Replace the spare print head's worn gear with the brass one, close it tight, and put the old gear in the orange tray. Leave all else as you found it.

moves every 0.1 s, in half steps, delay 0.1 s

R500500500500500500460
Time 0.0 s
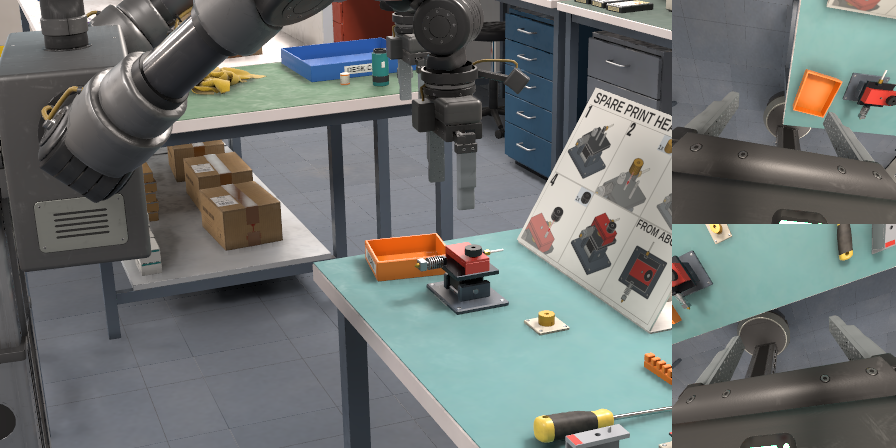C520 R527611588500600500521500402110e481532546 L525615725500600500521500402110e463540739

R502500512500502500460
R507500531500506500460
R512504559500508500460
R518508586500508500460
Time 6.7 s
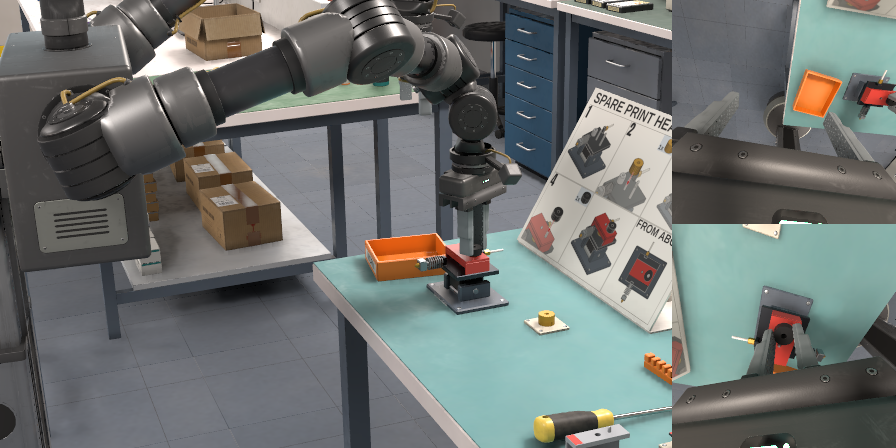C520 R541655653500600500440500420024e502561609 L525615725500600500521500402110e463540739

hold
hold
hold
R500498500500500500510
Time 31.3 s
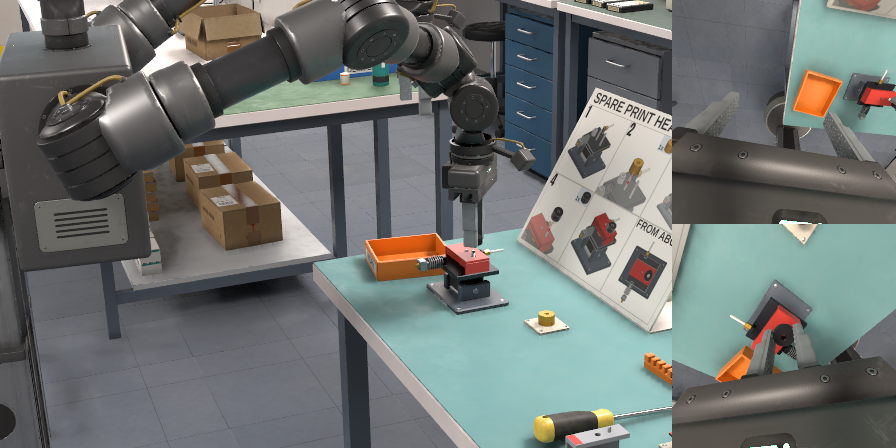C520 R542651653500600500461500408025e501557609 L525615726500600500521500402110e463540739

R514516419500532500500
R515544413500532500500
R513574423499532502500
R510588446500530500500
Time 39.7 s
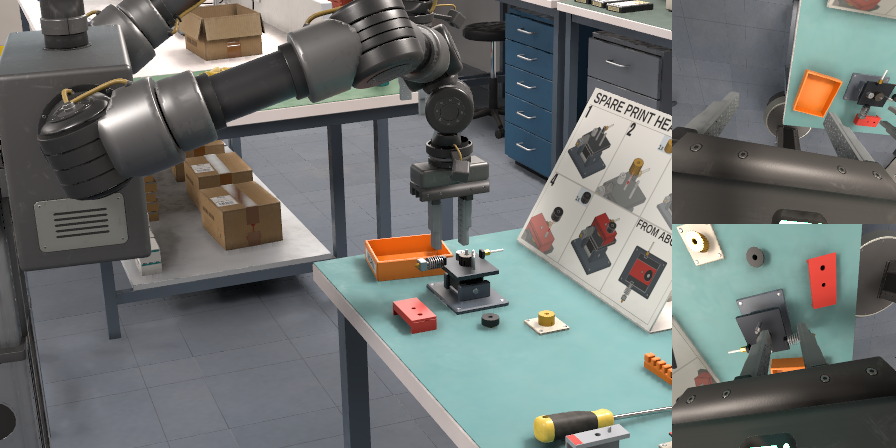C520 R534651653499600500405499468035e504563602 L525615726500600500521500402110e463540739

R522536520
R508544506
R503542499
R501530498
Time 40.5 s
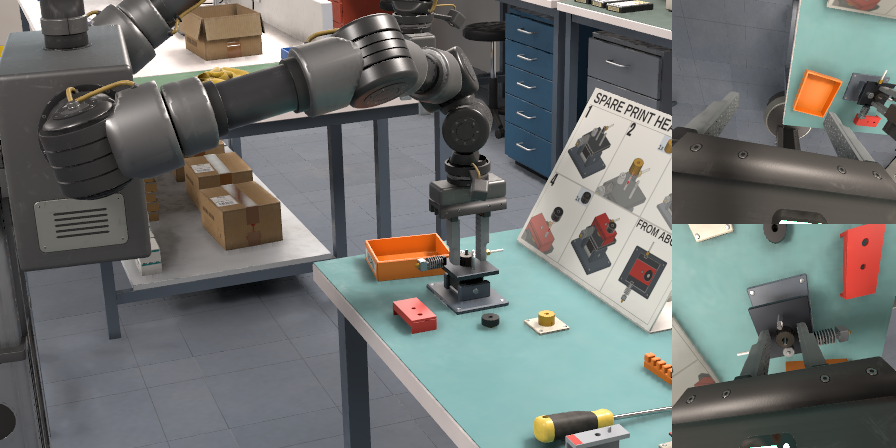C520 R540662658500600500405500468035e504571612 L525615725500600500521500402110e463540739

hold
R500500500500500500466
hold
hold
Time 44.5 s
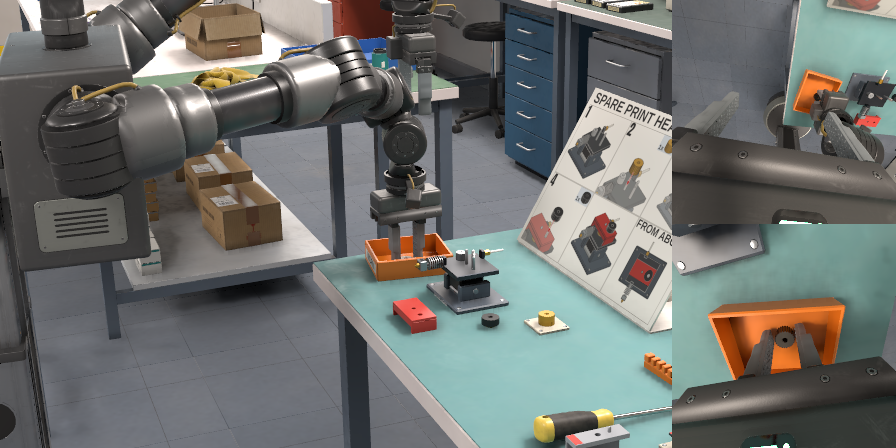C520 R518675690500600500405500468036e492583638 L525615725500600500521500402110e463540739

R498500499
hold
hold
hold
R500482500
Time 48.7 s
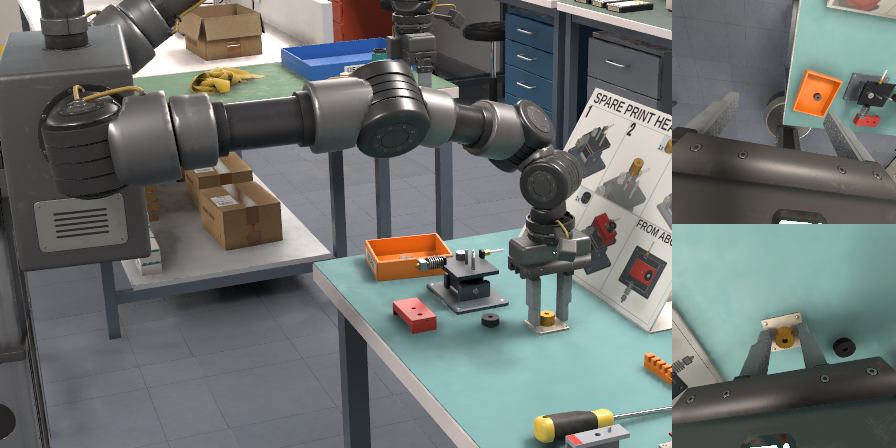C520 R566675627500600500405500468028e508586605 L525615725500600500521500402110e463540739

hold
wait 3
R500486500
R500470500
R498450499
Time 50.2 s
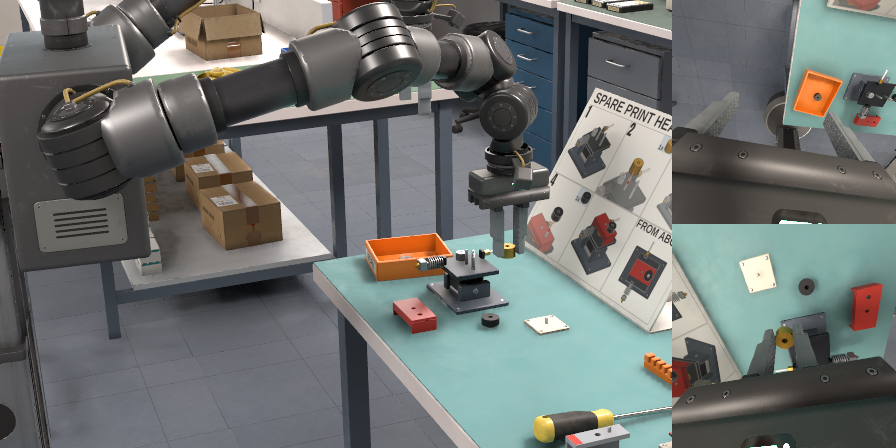C520 R552652644500600500405500468023e505567605 L525615725500600500521500402110e463540739

R446496562
R463506543
R476512527
R492510510
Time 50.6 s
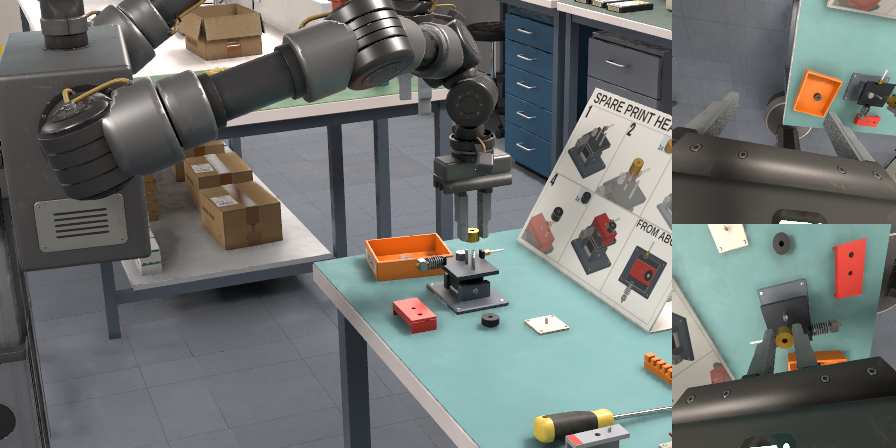C520 R541651657500600500405500468023e503565610 L525615726500600500521500402110e463540739

hold
R500500500
hold
hold
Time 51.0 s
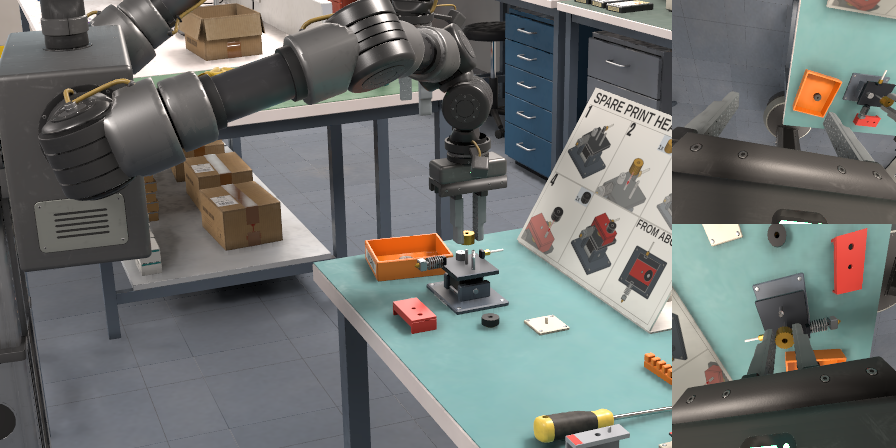C520 R540653658500600500405500468023e503566611 L525615725500600500521500402110e463540739

hold
R501514498
R501526498
R499534497
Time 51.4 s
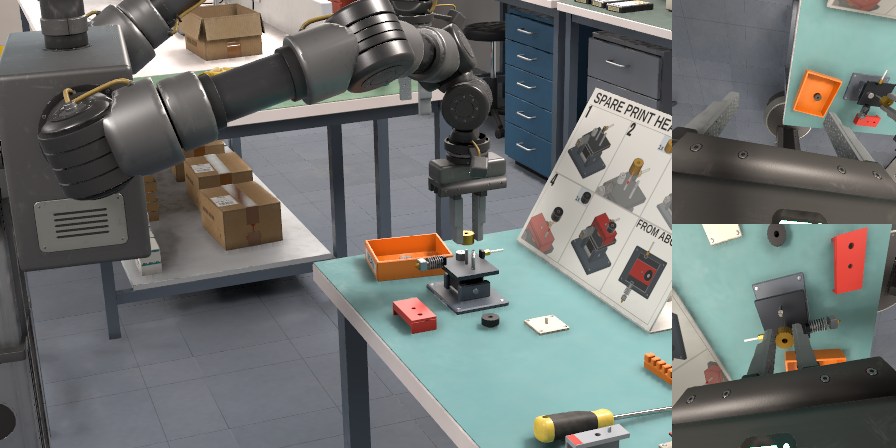C520 R540654658500600500405500468023e503566611 L525615725500600500521500402110e463540739

R498532499
R500528500
R500522500
R500512500
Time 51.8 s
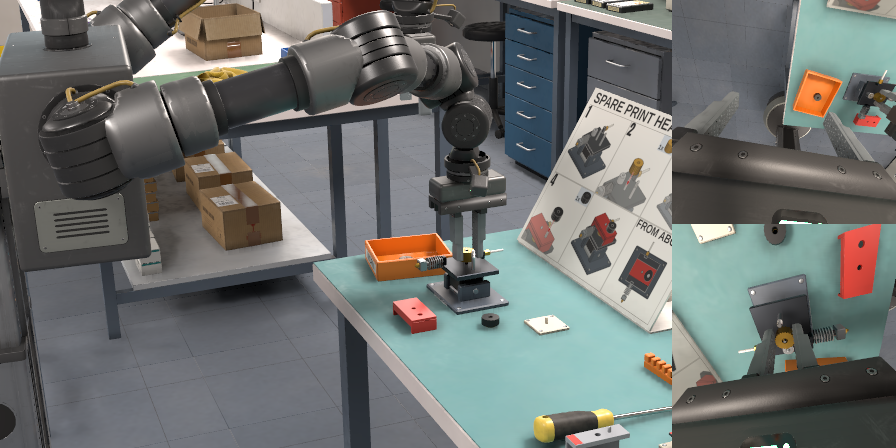C520 R540661658500600500405500468023e504571611 L525615725500600500521500402110e463540739

hold
hold
hold
R500502500500500500511
hold
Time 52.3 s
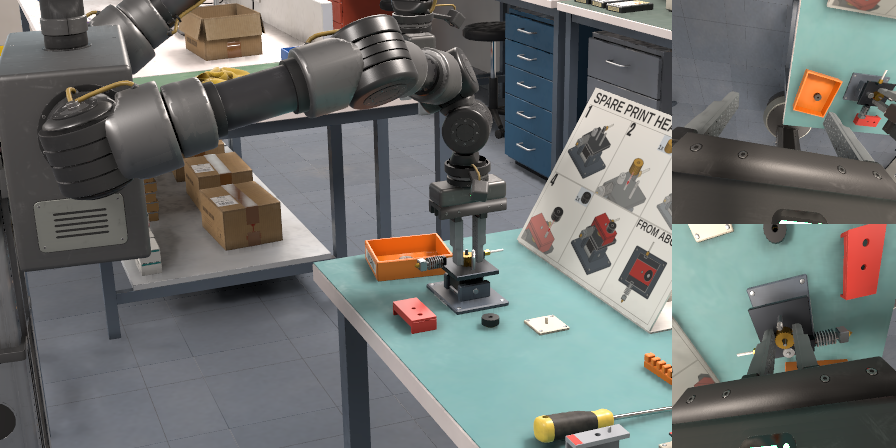C520 R540662658500600500405500468023e504572611 L525615725500600500521500402110e463540739

hold
hold
R498500499
hold
hold
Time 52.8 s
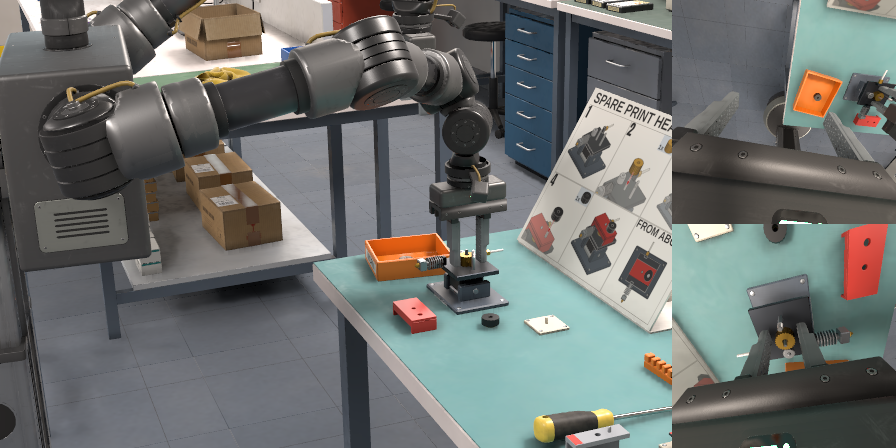C520 R540662658500600500405500468034e504572611 L525615725500600500521500402110e463540739

hold
R500482500
R500462500
R500450500
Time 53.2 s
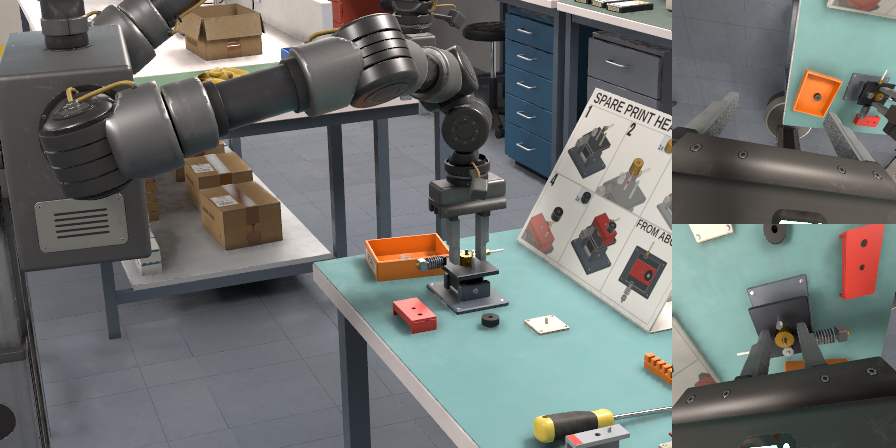C520 R540660658500600500405500468034e504571611 L525615725500600500521500402110e463540739

R493452495500500500524
R469470470
R442492441
R425512425
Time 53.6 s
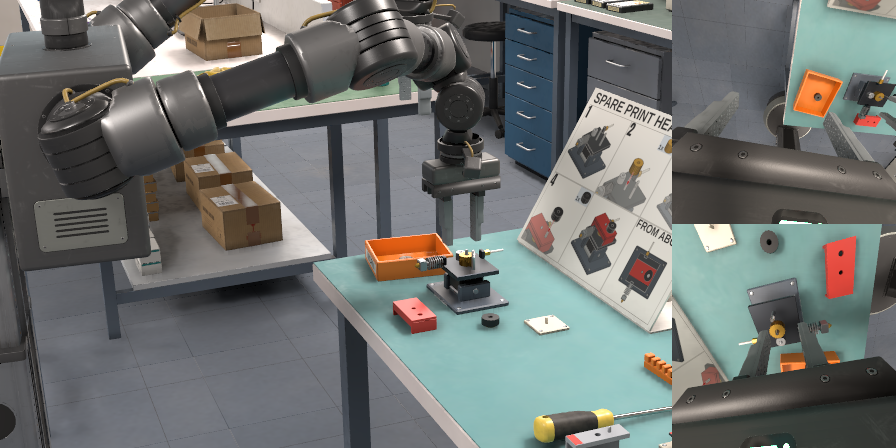C520 R536652655500600500405500468044e504564607 L525615726500600500521500402110e463540739

R424526423
R432544435
R444554448
R464550468499502502500
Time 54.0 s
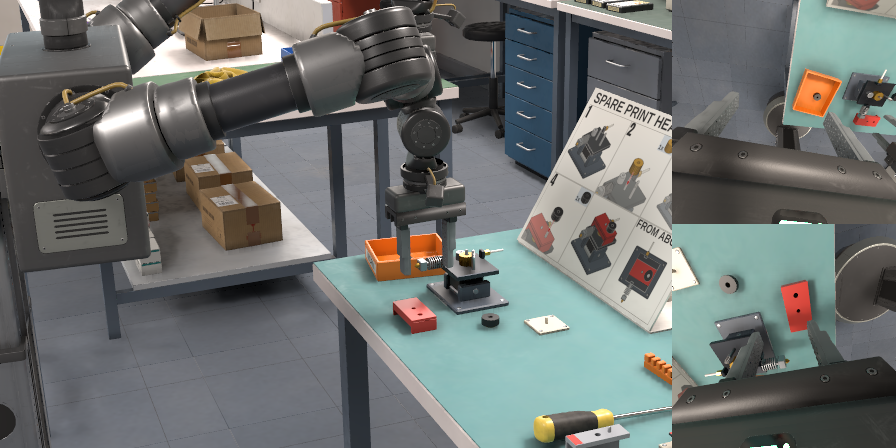C520 R521659640501600500405501468058e507565586 L525615725500600500521500402110e463540739

R485536485
R493522495
hold
hold
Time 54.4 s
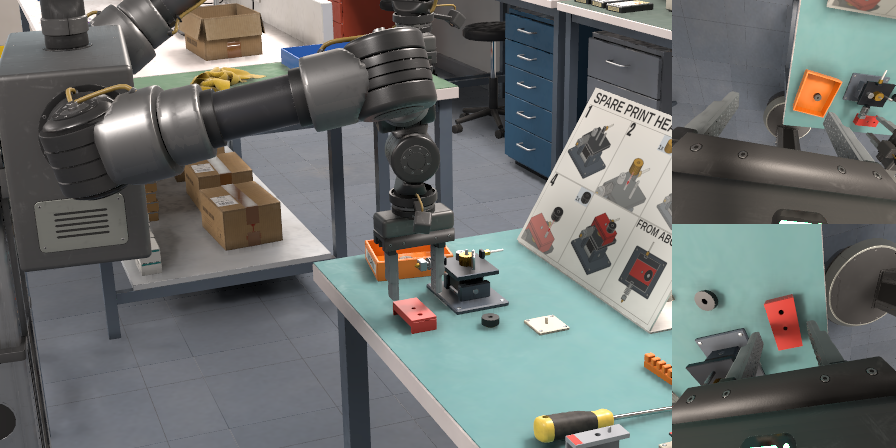C520 R518666636500600500405500468058e508570582 L525615725500600500521500402110e463540739

hold
R500512500
R500526500
R498534499
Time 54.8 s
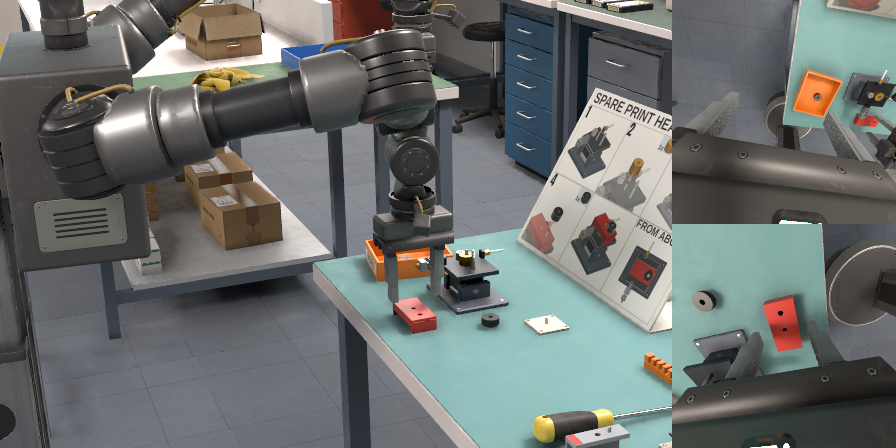C520 R518667636500600500405500468058e509571582 L525615725500600500521500402110e463540739

R498532499
R500526500
R500518500
R500510500
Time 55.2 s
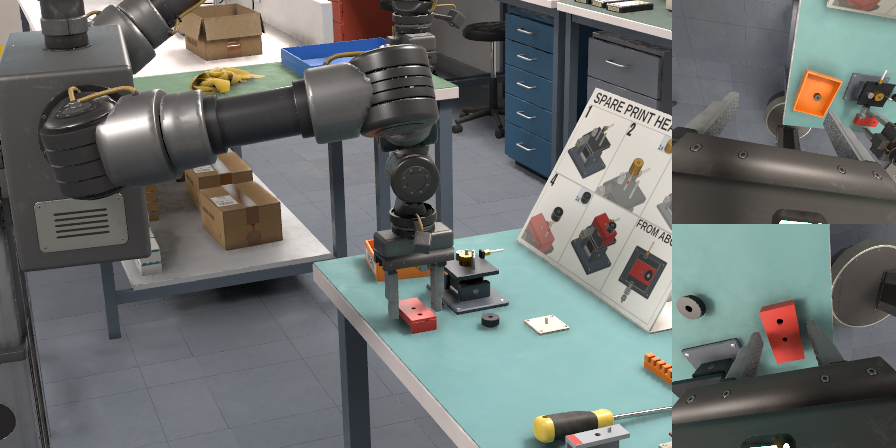C520 R518673636500600500405500469058e509575583 L525615725500600500521500402110e463540739

hold
R500500500
R500500500500498500460
R500500500500498500460
R500500500500500500460
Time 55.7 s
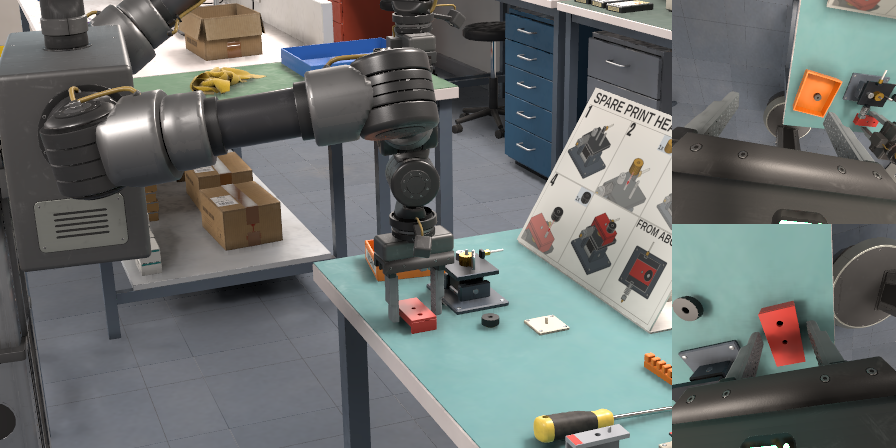C520 R518674636500600500405500468058e509576583 L525615725500600500521500402110e463540739

R498498499500500500460
R498498499500500500490
R500500500500500500490
R500500500500500500490
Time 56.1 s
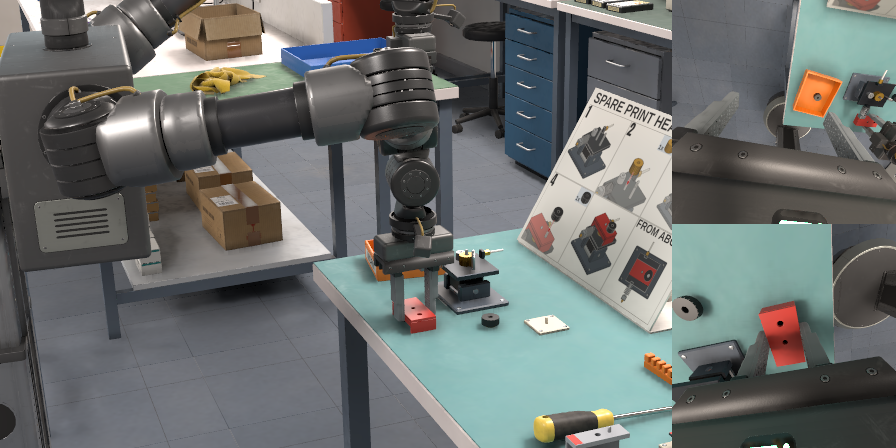C520 R518674636500600500405500468040e509576583 L525615725500600500521500402110e463540739

hold
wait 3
R500482500
R500462500
R500438500
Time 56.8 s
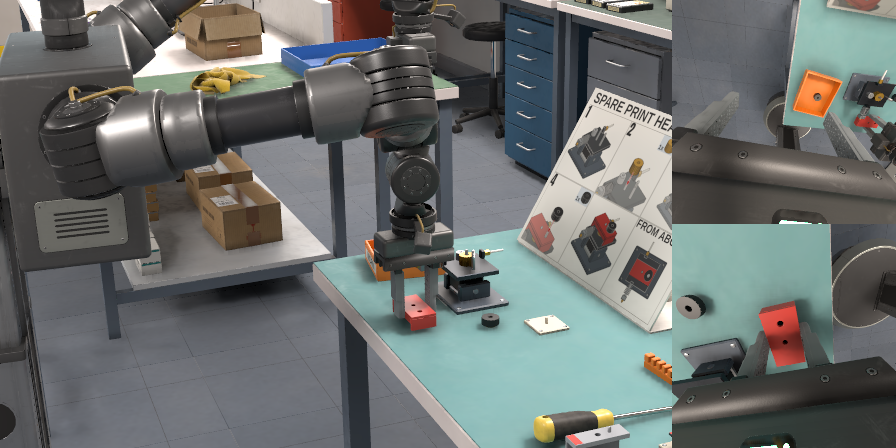C520 R518672636500600500405500468039e509575583 L525615725500600500521500402110e463540739

R503422503e487440499
R524416525
R549424549
R566440565
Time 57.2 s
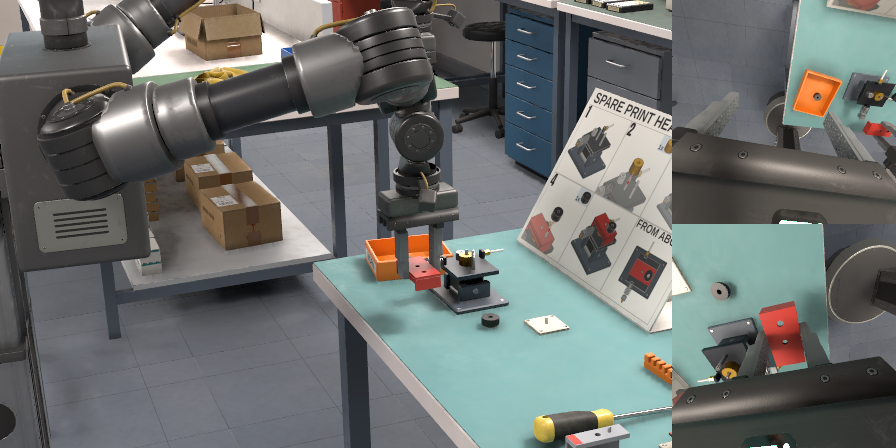C520 R521656640500600500405500468039e507564583 L525615725500600500521500402110e463540739

R571456569
R568476565
R562492559
R544508540
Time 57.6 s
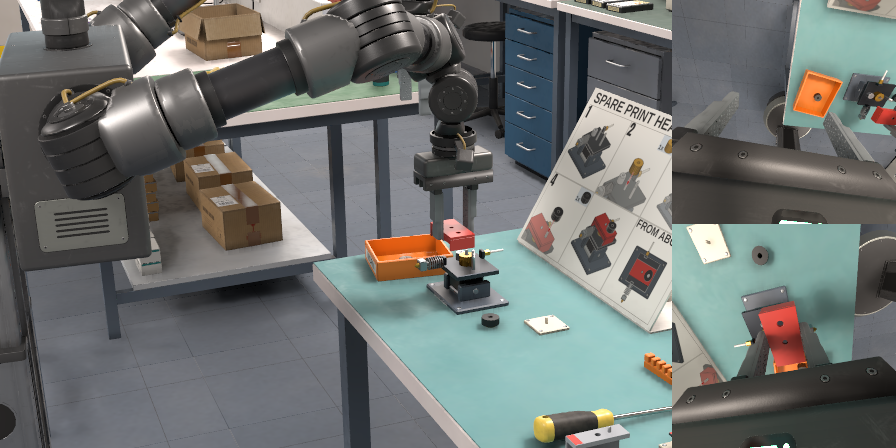C520 R535648654499600500405499468040e504561601 L525615726500600500521500402110e463540739

R526516522
R510514508
R502506501501500498500
hold
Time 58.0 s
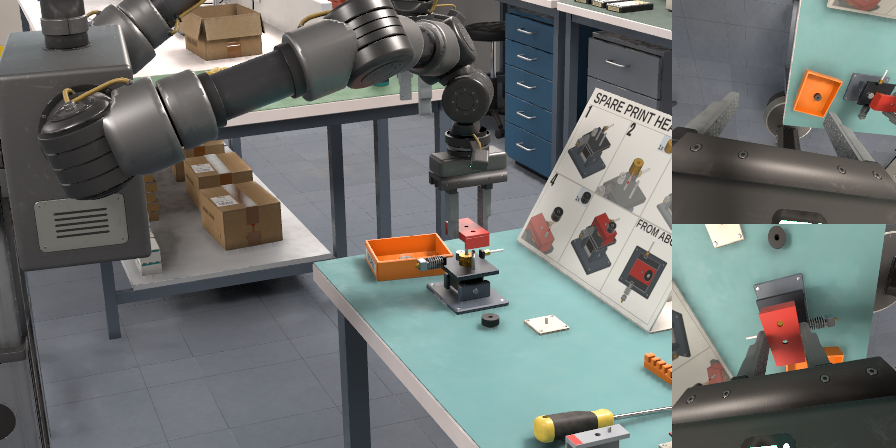C520 R540650658500600500405500468040e503564611 L525615725500600500521500402110e463540739

hold
R500500500
R500506500
R500516500
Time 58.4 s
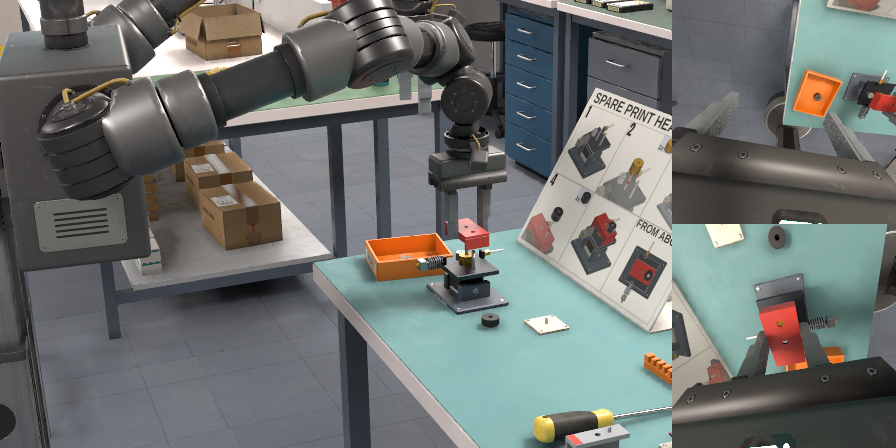C520 R540650658500600500405500468040e503564610 L525615725500600500521500402110e463540739

R501524498
R501526498
R498528499
R498526499
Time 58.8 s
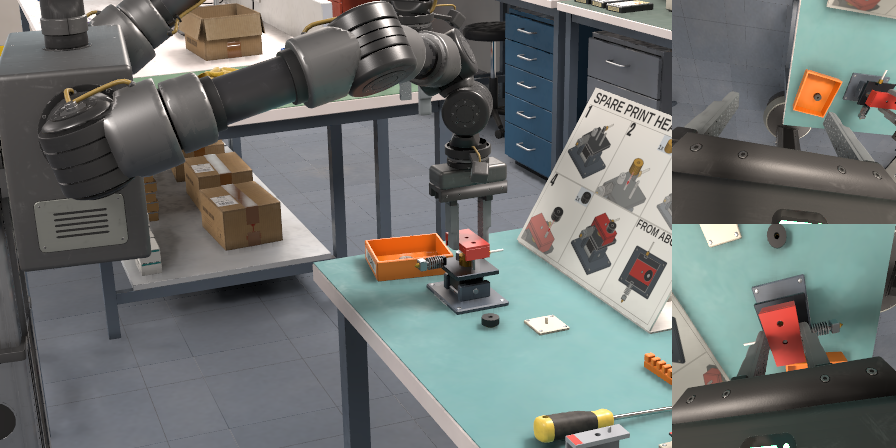C520 R540656658500600500405500468040e503567610 L525615725500600500521500402110e463540739

R500524500
R500520500
R500514500
R500506500
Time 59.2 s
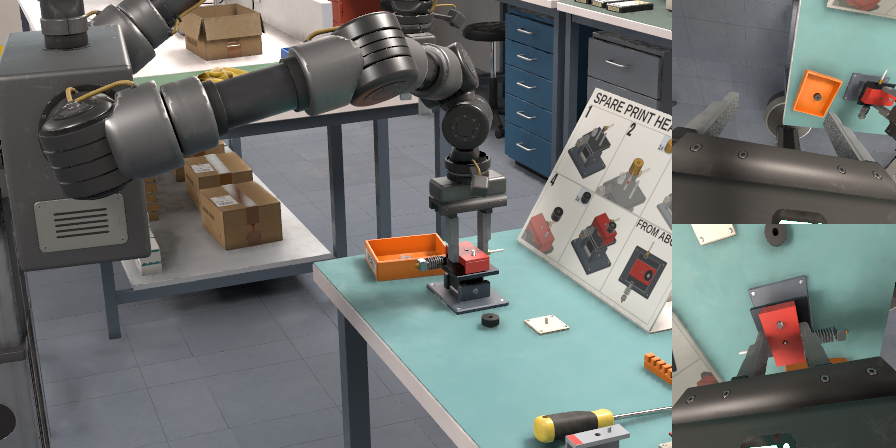C520 R540660658500600500405500468040e504571611 L525615725500600500521500402110e463540739

hold
hold
hold
R500502500500500500515
hold
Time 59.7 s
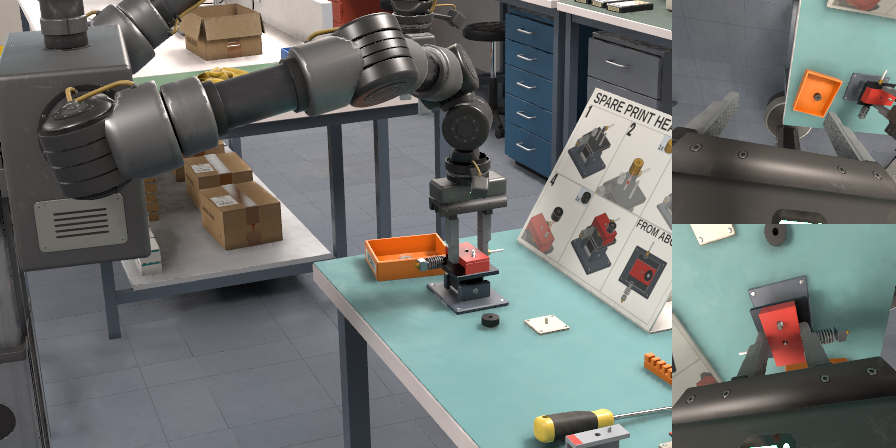C520 R540660658500600500405500468040e504571611 L525615725500600500521500402110e463540739

hold
hold
hold
hold
R500482500
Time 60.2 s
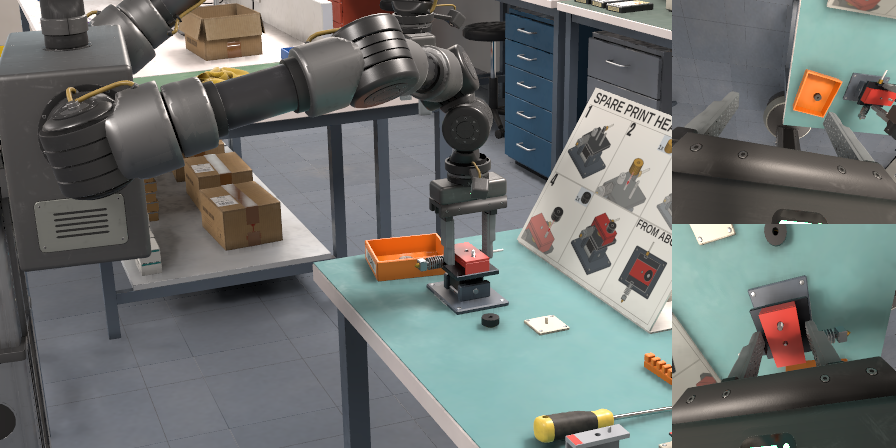C520 R540661658500600500405500468055e504571611 L525615725500600500521500402110e463540739

R500464500500498500490
R500450500500488500500
R499448493500480500500
R508464456500474500500
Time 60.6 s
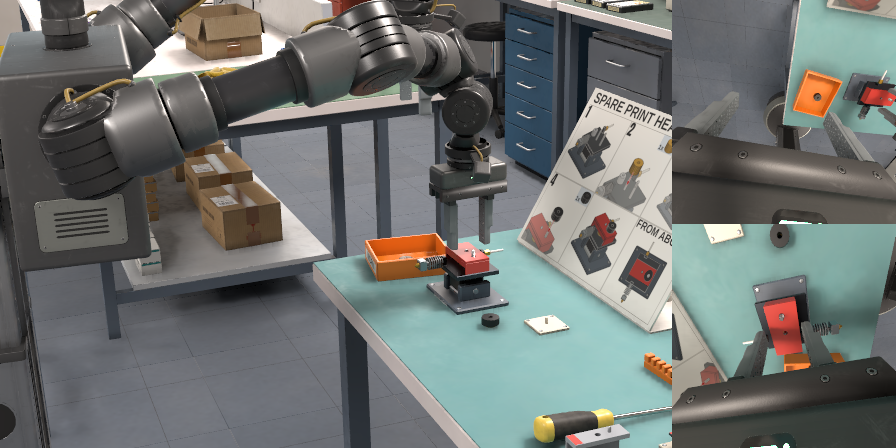C520 R540653658500600500407500462045e503567610 L525615725500600500521500402110e463540739

R517490414500474500500
R522520396500474500500
R519542402500474500500
R515562424499472502500
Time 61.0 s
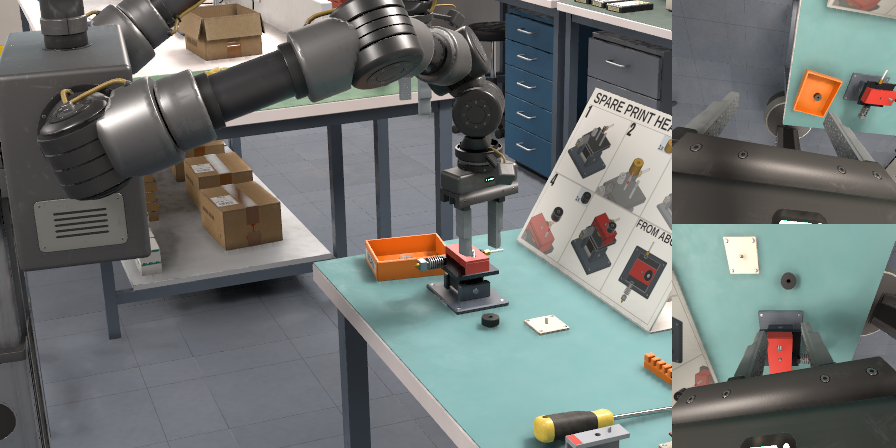C520 R544653641501600500416501446045e505562597 L525615725500600500521500402110e463540739

R509568447499474502500
R504558474500478500500
R502540490500482500500
R500520496
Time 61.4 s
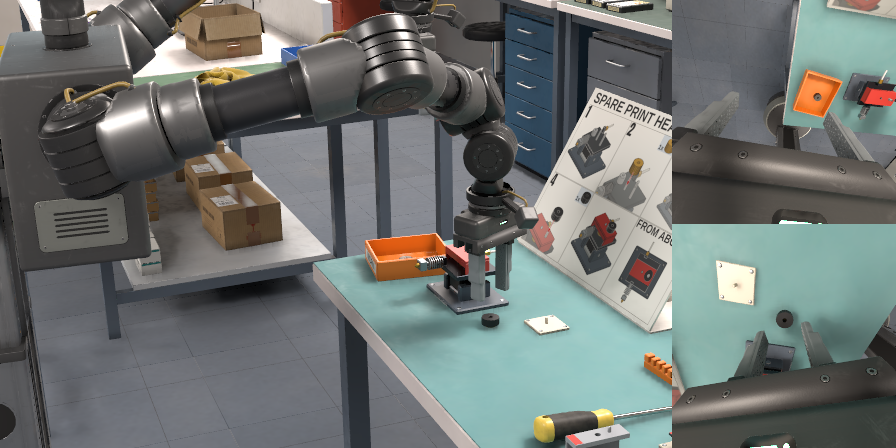C520 R545665631500600500427500432045e508568589 L525615726500600500521500402110e463540739

R500506500500496500500
hold
hold
hold
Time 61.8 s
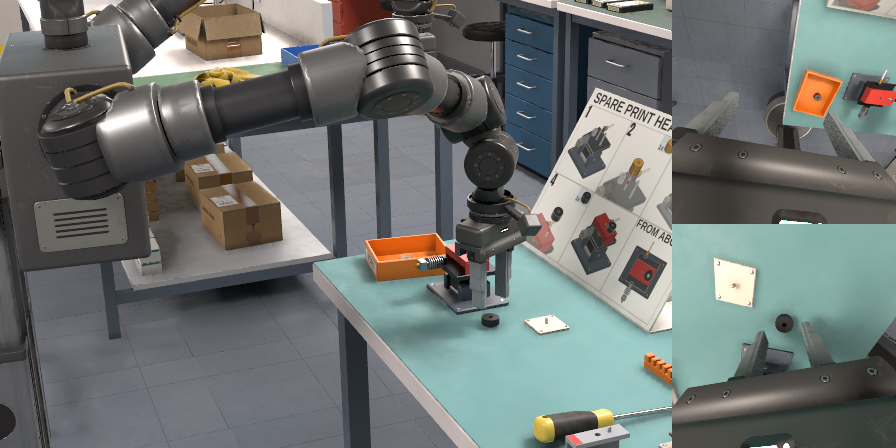C520 R545667631500600500429500429045e508570589 L525615725500600500521500402110e463540739

R500514500
R498526499
R498534499
R500532500
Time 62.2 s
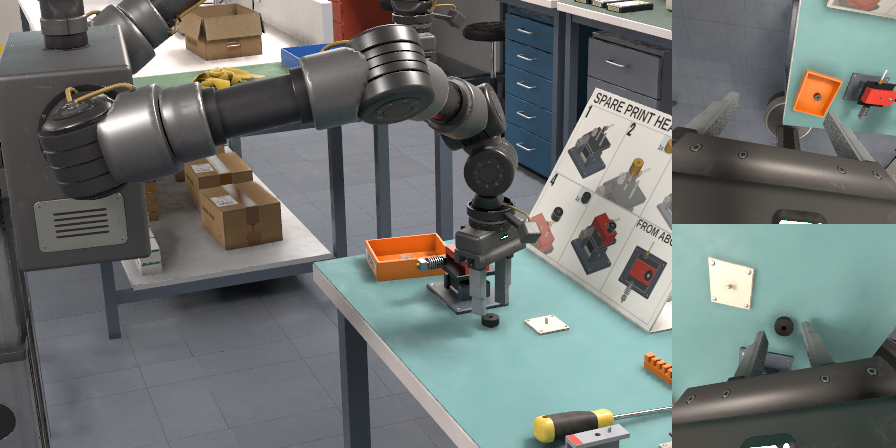C520 R545671631499600500429499429045e508572590 L525615725500600500521500402110e463540739

R500528500
R500520500
R500510500
hold
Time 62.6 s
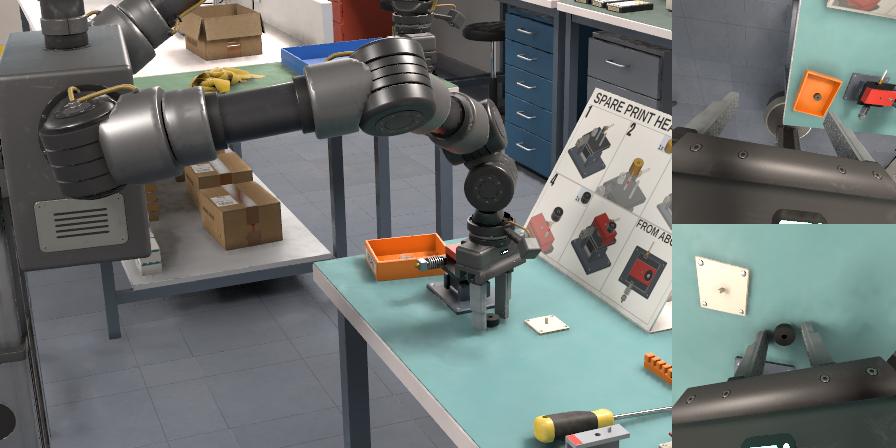C520 R545676631500600500429500429045e509576590 L525615725500600500521500402110e463540739

hold
R498500499500500500460
R500500500500500500460
R500498500501500498460
hold
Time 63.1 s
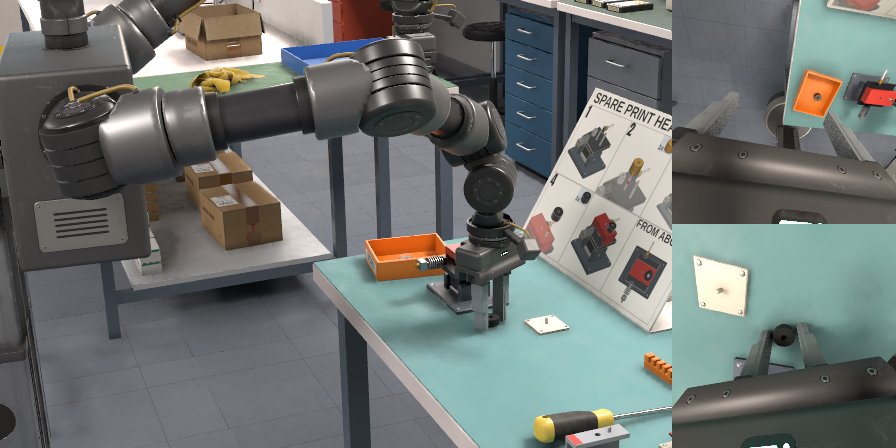C520 R545676631500600500429500429027e509576590 L525615725500600500521500402110e463540739

R500500500500500500500
R500500500
hold
hold
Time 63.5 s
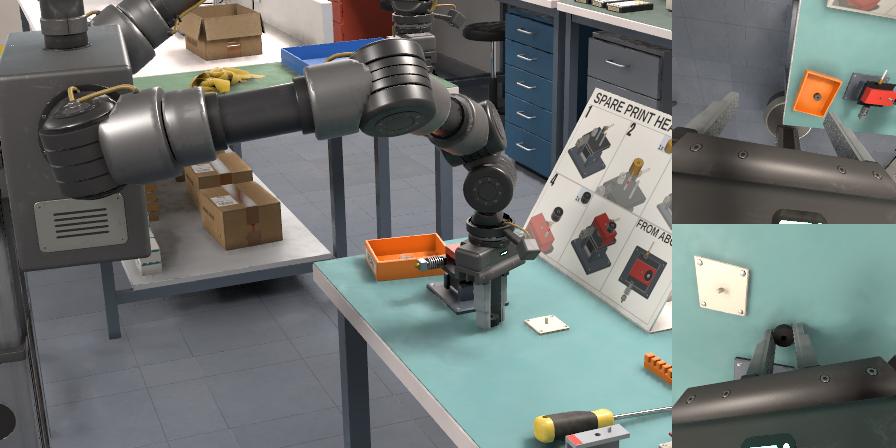C520 R545676631500600500429500429025e509576590 L525615725500600500521500402110e463540739

R500480500
R500458500500498500500
R500430500500488500500
R498414506500476500500
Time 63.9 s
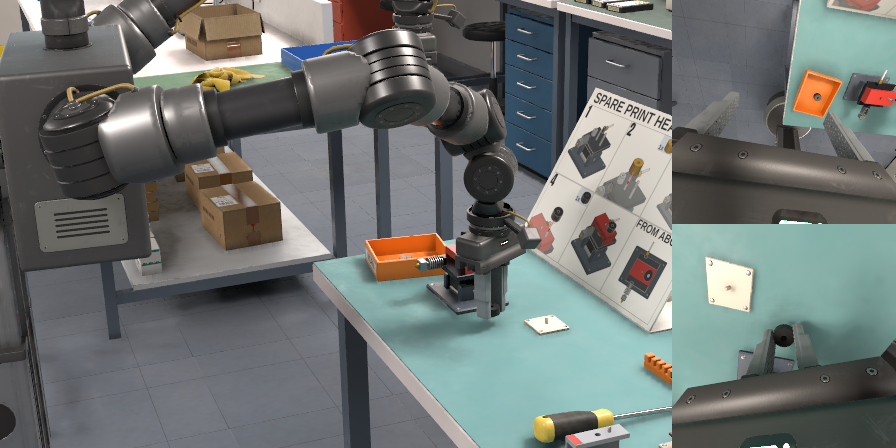C520 R545670631500600500430500428025e509573590 L525615725500600500521500402110e463540739

R492410540500470500500
R485420576499468502500
R484442595499468502500
R486466592500468500500
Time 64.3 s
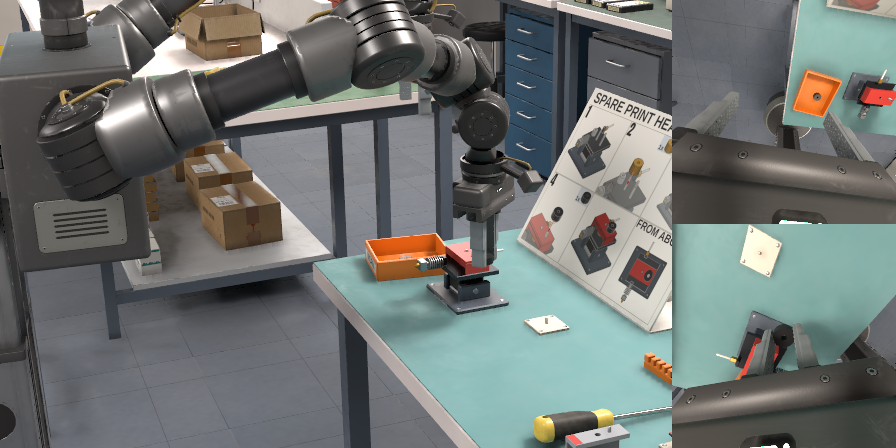C520 R544653641500600500448500415025e505561595 L525615725500600500521500402110e463540739

R489494563500470500500
R494510534500472500500
R497512512500482500500
hold
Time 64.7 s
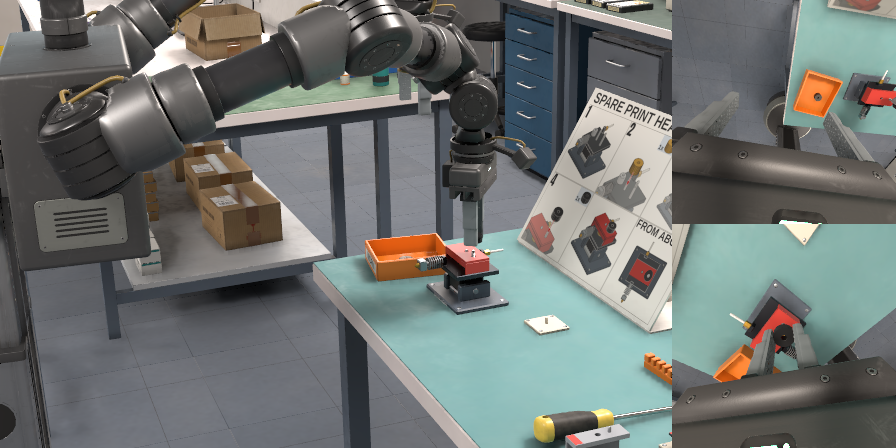C520 R542652653500600500467499406025e502559608 L525615726500600500521500402110e463540739

hold
hold
R499508502
R500518500
